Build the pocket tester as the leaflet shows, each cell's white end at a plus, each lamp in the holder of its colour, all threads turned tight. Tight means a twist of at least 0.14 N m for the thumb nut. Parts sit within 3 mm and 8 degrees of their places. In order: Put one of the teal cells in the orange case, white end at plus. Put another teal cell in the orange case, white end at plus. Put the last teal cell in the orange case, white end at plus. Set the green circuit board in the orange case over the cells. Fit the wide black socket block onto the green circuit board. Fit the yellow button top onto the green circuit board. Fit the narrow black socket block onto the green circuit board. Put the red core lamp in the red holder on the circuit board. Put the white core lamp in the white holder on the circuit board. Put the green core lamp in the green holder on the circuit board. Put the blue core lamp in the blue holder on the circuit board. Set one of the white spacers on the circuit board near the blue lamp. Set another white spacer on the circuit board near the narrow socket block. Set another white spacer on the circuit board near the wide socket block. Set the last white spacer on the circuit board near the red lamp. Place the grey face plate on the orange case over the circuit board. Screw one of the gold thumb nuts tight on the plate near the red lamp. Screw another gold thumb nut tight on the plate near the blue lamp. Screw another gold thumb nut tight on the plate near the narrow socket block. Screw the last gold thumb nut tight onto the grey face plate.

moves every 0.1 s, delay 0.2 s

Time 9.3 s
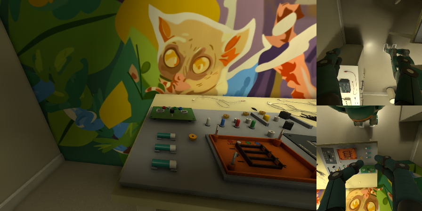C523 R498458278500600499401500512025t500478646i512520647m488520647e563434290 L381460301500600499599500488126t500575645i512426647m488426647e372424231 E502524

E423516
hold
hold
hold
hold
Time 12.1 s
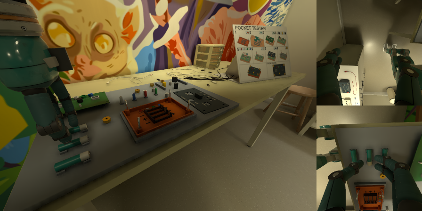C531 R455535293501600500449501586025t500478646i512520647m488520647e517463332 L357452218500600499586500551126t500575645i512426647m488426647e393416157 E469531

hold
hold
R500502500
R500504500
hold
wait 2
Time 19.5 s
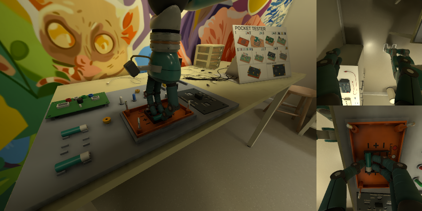C531 R499539315496600497447501584016t500481645i512516646m488514647e570459336 L357453218500600499586500551126t500575645i512426647m488426647e393416157 E469531

Rt500500501i500501501m500503500
R500497500
R500492500t500497501i500504501m500504500
R497484499t500497500i500503500
R491478498i500503500
R477474495501500500500
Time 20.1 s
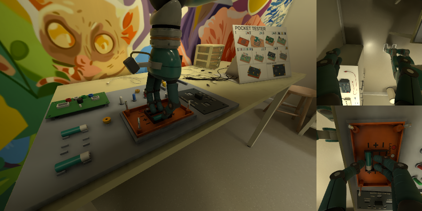C531 R499537315497600497447501585021t500481646i512518647m488519647e571458336 L357453218500600499586500551126t500575645i512426647m488426647e393416157 E469531

R464474491501501499500
R452481488e444495506
R445491486500501498500
R442500485501501498500
R442507485501501499500
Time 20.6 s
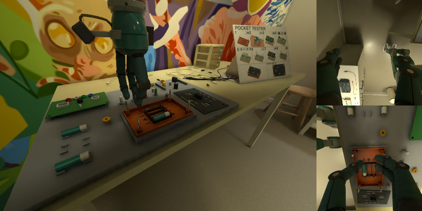C531 R478525310498600498448501585024t500479645i512520647m488520647e547455339 L357453218500600499586500551126t500575645i512426647m488426647e393416157 E469531

R447515486501501499500
R454520488
R467521492501500500500
R481519496
R491514498
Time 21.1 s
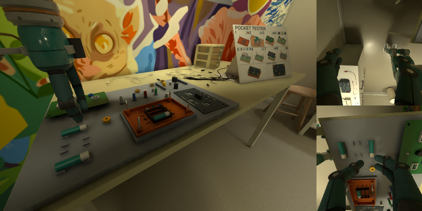C531 R452531303501600499449502586024t500479645i512520647m488520647e521460334 L357453218500600499586500551126t500575645i512426647m488426647e393416157 E469531

R497509500
hold
R500501500
hold
hold
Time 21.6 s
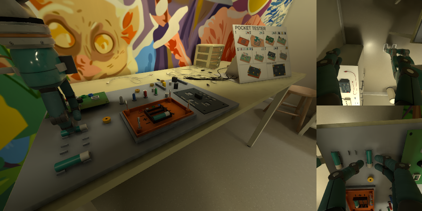C531 R449537303501600500449501586024t500479645i512520647m488520647e516465332 L357453218500600499586500551126t500575645i512426647m488426647e393416157 E469531

hold
R501502500
R501504501
R500507501
R500508500
R500508500
R499507500
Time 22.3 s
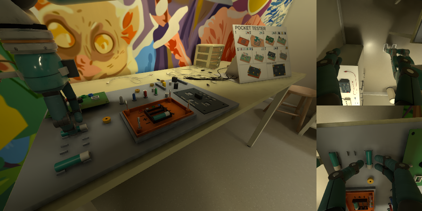C531 R449539303501600499449501586024t500479645i512520647m488520647e516466332 L357453218500600499586500551126t500575645i512426647m488426647e393416157 E469531

R499504500
R500502500t500504500i500495500m500496500
Rt500505500i500495500m500495500
Ri500495500m500495500
Rt500505500i500494500m500495500
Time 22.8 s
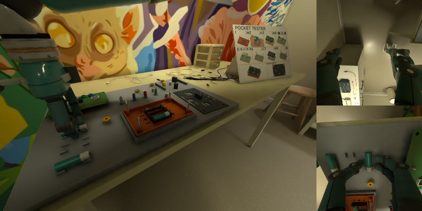C531 R449541303500600500449500586022t500480646i512520647m488519647e516467331 L357453218500600499586500551126t500575645i512426647m488426647e393416157 E469531

Rt500505500i500494500m500495500
Rt500499500i500493499m500495500
Rt500499500i500492499m500497500
Ri500492499m500500499
Ri500497500
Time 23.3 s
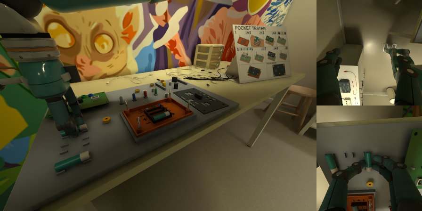C531 R449541303500600500449500586013t500483646i512514647m488513647e516467331 L357453218500600499586500551126t500575645i512426647m488426647e393416157 E469531

Rt500504499i500498499m500496499
Rt500507498i500496498m500493499
hold
R501501499i500495498m500494498
Rt500505498
R501500499
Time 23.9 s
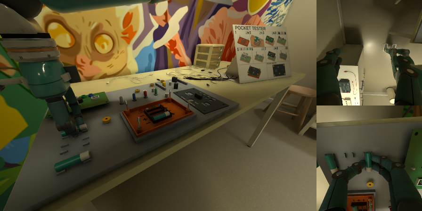C531 R449541303500600500449500586010t500485646i512513647m488512647e516467331 L357453218500600499586500551126t500575645i512426647m488426647e393416157 E469531

R501498499
R501496499
R501492499500502500500
R502487501499504500500
R506480503498512499500e506486504
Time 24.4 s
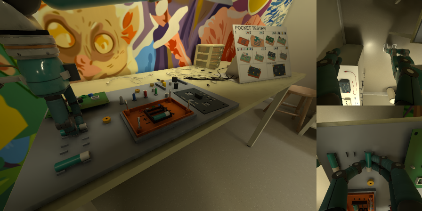C531 R449540303501600500449501586010t500485645i512512647m488512647e516467331 L357453218500600499586500551126t500575645i512426647m488426647e393416157 E469531

R511475504498522498500
R517475506498532497500
R521479508497540496500
R523485509497544495500
R524490509497545494500
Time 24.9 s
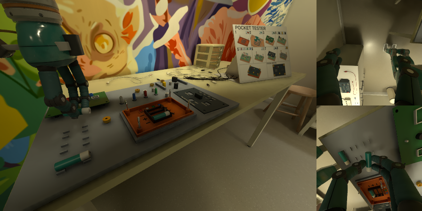C531 R456527306503600495496505600010t500485645i512512647m488512647e523459335 L357452218501600499586500551126t500575645i512426647m488426647e393416157 E469531

R524494509498546493500
R524495510499546493500e523492505
R524497509499546492500e523492504
R525499509499546491500e522495503
R525502510499546490500e523496503
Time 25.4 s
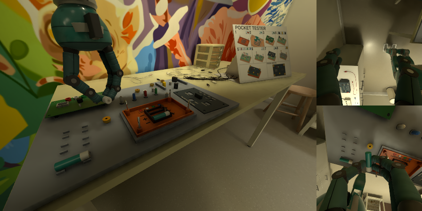C531 R470523310508599487574503567010t500485645i512512647m488512647e536455338 L357452218500600499586500551126t500575645i512426647m488426647e393416157 E469531

R524504510500546489500
R524504509501545488500
R524505509501545488500
R524507509502545487500
R524509509502544487500
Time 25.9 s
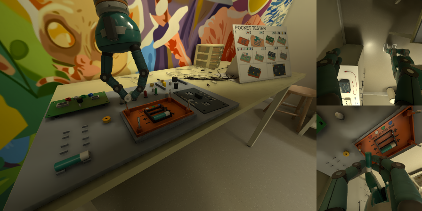C531 R484525315513597478598483486010t500485645i512512647m488512647e548454339 L357452218501600499586500551126t500575645i512426647m488426647e393416157 E469531

R523513509503542486500e515498499
R522515508503538487500e513498499
R516514506502529490500
R511513504501519493500
R505510503501510496500
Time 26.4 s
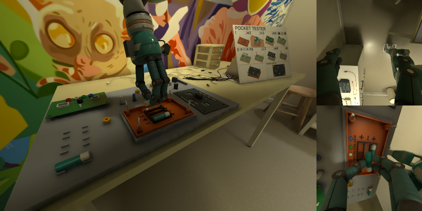C531 R496532319518594471556466425010t500485645i512512647m488512647e556455338 L357453218501600499586500551126t500575645i512426647m488426647e393416157 E469531

R502508501501504498500
R500504500
R500501500
hold
Rt500506498m500494498
